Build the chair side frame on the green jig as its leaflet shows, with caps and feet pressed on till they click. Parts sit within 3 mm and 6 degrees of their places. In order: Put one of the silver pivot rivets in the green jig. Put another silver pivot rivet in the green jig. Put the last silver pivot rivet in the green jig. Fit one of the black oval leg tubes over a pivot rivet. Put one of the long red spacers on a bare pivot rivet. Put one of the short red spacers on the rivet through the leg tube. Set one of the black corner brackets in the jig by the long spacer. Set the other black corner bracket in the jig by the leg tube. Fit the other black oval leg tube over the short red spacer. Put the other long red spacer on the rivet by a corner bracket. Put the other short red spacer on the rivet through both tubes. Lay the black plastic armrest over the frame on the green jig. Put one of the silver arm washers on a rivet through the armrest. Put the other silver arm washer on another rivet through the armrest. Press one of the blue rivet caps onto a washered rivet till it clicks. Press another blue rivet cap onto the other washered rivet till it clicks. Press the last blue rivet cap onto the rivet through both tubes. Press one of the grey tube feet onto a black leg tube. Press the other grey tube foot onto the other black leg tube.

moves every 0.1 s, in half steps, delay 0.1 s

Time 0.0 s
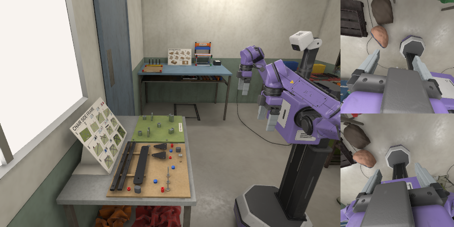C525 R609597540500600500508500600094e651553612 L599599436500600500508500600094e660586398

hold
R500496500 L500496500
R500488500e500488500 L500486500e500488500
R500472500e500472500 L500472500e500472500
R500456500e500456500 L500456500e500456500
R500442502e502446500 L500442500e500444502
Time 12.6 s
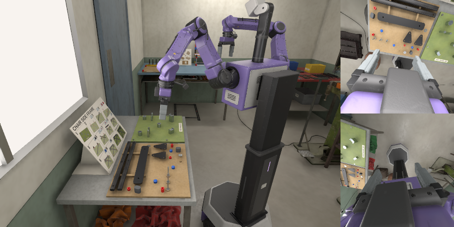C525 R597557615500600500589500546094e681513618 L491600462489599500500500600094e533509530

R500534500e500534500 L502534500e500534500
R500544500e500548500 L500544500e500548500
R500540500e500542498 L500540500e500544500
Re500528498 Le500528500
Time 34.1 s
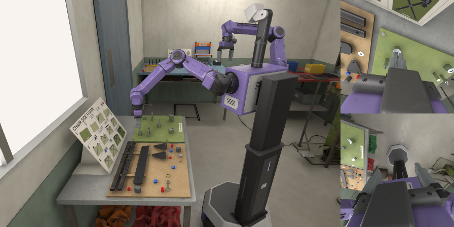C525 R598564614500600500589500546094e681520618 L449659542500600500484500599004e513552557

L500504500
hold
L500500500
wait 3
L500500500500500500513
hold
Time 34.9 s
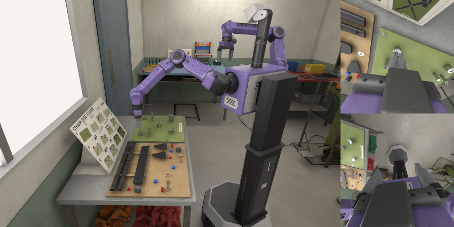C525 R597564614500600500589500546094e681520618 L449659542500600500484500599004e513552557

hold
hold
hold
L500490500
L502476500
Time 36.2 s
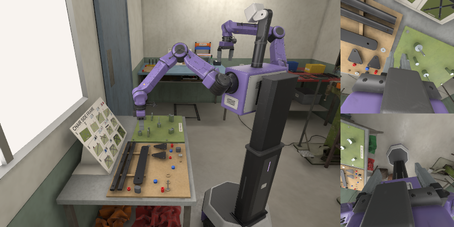C525 R597564614500600500589500546094e681520618 L459652517500600501484499599020e514541548

L554506362e480484432
L555506364e479488430
L555506364e479492428
L555506364e481496426
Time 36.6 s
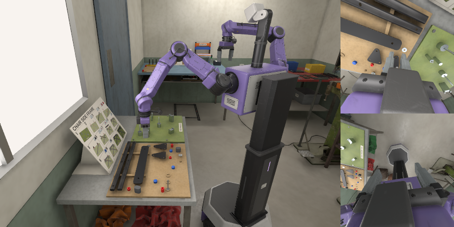C525 R597564614500600500589500546094e681520618 L467653496500600501484499599020e511539537

L555504364e480500422
L555504364e482506420
L556504362e484510419
L556506362e484516418
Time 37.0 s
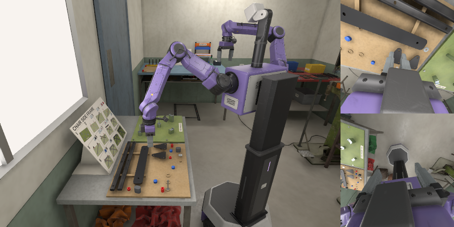C525 R597564615500600500589500546094e681520618 L476653474500600501484499599020e508539524

L554506362e486520417
L555506364e486526417
L555506364e488532419
L555504364
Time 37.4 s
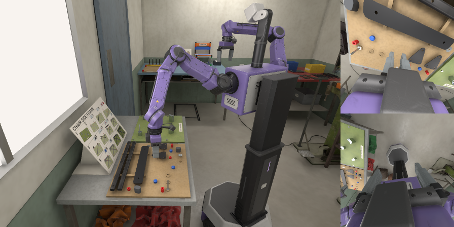C525 R597564614500600500589500546094e681520618 L484654453500600501484499599020e506543511

L553506367e489548425
L552506373e486560433
L544508388e487560443
L537508408e489558455
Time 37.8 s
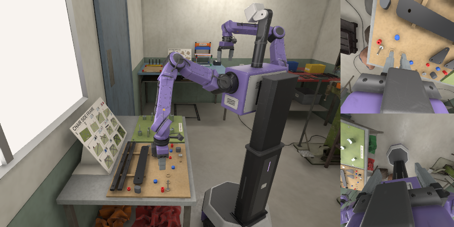C525 R597564614500600500589500546094e681520618 L493655432500600501484499599020e504551499

L526510433e493548465
L519510453e494540477
L512508472e496526486
L506506485
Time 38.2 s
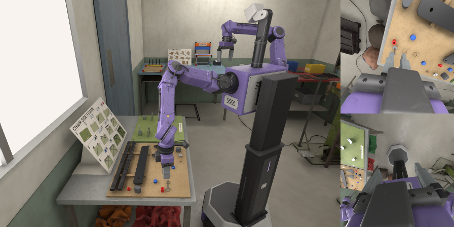C525 R597564614500600500589500546094e681520618 L496657423500600501484499599020e503558494

hold
hold
hold
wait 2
L500508500
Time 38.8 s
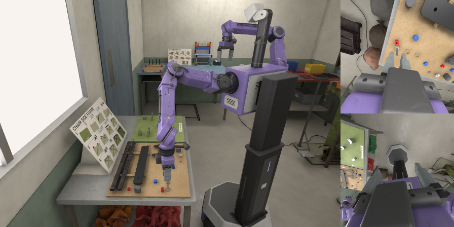C525 R597564614500600500589500546094e681520618 L496657422500600500484500599020e502559494

L500518500
L500530502
L500536502
L500536502
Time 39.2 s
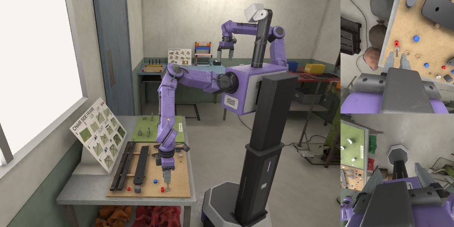C525 R597564614500600500589500546094e681520618 L496661423500600500484500599020e502560493

L500530500
L500522500
L500514500
hold
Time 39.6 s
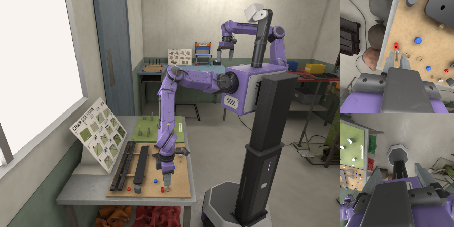C525 R597564614500600500589500546094e681520618 L496665423500600500484500599020e502563491

hold
hold
L502500500500500500479
hold
hold
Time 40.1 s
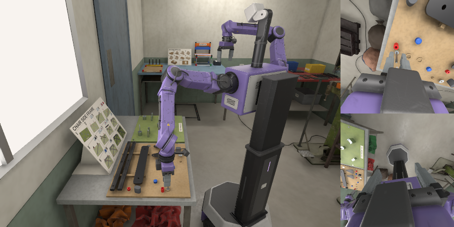C525 R597564614500600500589500546094e681520618 L496666423500600500484500599007e502563491

hold
L500492502
L499478504
L492464526
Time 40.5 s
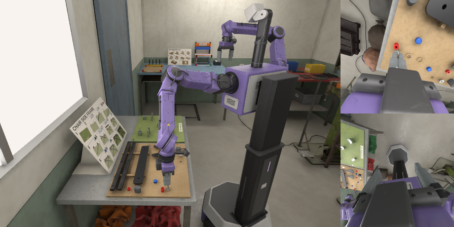C525 R597564614500600500589500546094e681520618 L496665423500600500484500599004e502562492

L483454559
L474456595
L466464624500500500500
L462474639
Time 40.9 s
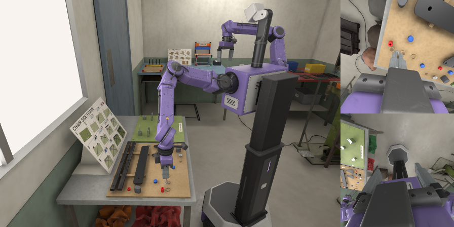C525 R597564614500600500589500546094e681520618 L494659432500600500484500599004e502553501

L459482648
L458484650e515450601
L458486650e519456602
L458486650e523464602
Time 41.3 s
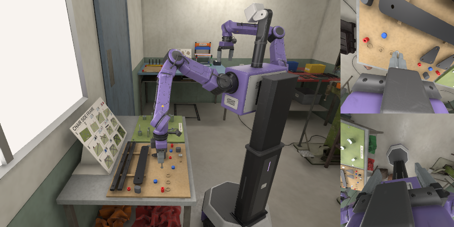C525 R597564614500600500589500546094e681520618 L487656454500600499484501599004e505543517

L460486650e529468599
L460486650e533474598
L460486650e535478596
L458486650e538484593
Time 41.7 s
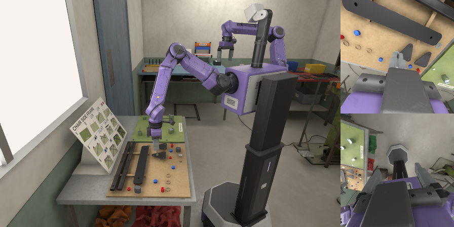C525 R597564614500600500589500546094e681520618 L480653478500600499484501599004e509539533

L458486650e540488589
L458486650e541494585
L458486650e542498581
L460486650e544504576
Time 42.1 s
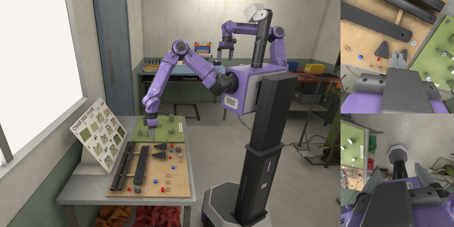C525 R597564614500600500589500546094e681520618 L474651501500600499484501599004e516537547

L460486650e543508570
L459486648e540512565
L457486648e537514559
L457486648e533520556
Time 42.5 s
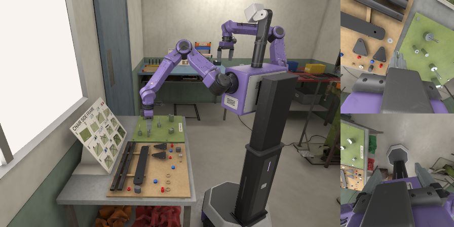C525 R597564614500600500589500546094e681520618 L467649524500600499484501599004e523539558

L458486650e528524550
L460486650e523526545
L460486650e518530540
L459486648e511534535
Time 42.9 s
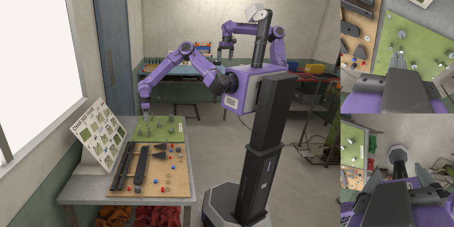C525 R597564615500600500589500546094e681520618 L460647548500600499484501599004e527543566

L459486648e504538530
L459486648e498544525
L460486650e489548520
L459494648e480560515
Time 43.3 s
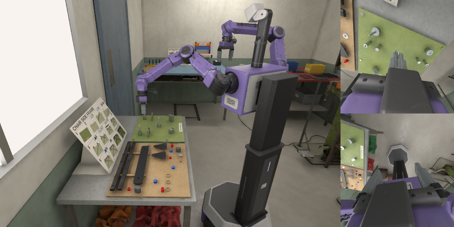C525 R597564614500600500589500546094e681520618 L454645571500600499484501599004e527550570

L459504646e469572509
L463524629e462582502
L469542606e459588498
L478552572
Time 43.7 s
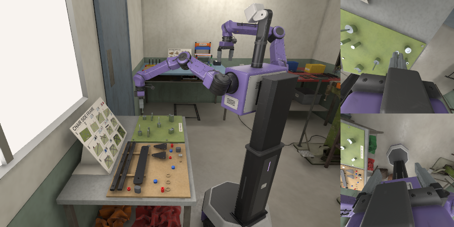C525 R597564615500600500589500546094e681520618 L448646594500600499484501599004e522562571

L486552543
L493542521
L497528507
L500516502
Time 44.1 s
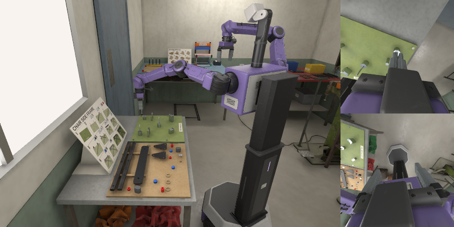C525 R597564615500600500589500546094e681520618 L445653601500600500484500599004e518571571

hold
hold
hold
hold
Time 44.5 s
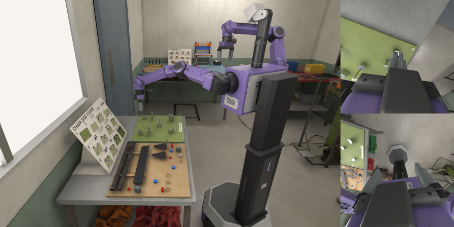C525 R597564614500600500589500546094e681520618 L445655601500600500484500599004e518571571

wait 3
L502500500
L506502501
L510502501
L512502502
L512502502
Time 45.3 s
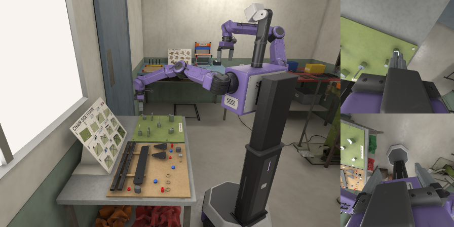C525 R597564614500600500589500546094e681520618 L446655601500600500484500599004e519570571

L512502502
L514504502
L514504502
L512504502
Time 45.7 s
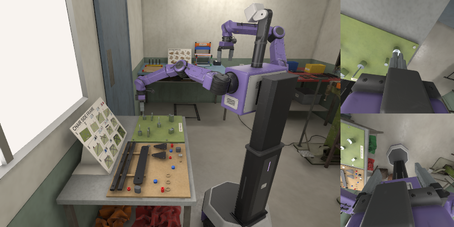C525 R597564614500600500589500546094e681520618 L449656602500600500484500599004e521569573

L510506501
L508510501
L504512499
L502514500
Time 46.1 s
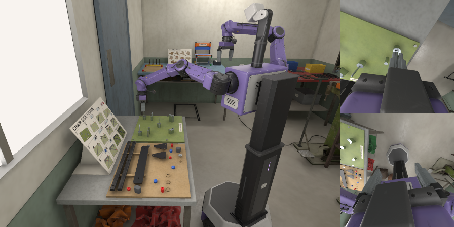C525 R597564615500600500589500546094e681520618 L450657602500600500484500599004e522569573

L500512500
L500510500
L500508500
L500506500
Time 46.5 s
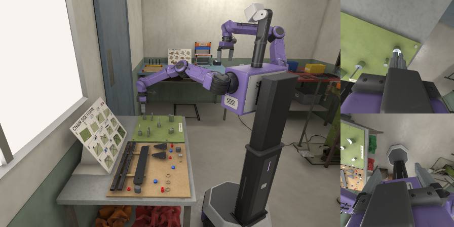C525 R597564615500600500589500546094e681520618 L450659602500600500484500599004e522570573

hold
L500504500
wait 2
L500504500500500500513
hold
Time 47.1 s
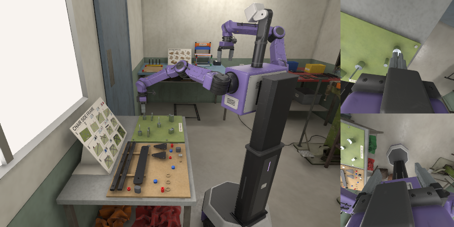C525 R598564614500600500589500546094e681520618 L450659602500600500484500599009e521570573

hold
hold
L502492500
L502478500
